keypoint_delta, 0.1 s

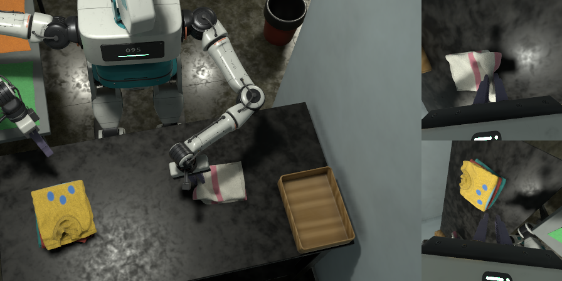R -423 1712 753, 39 86 -33, -51 50 70, 20. L 95 1833 707, 27 96 4, -95 28 -17, 14. Base. Camera 1882, 7 90 43, 100 -7 0

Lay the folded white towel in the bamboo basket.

R500500500 L505484499506498502492502499 B500500500
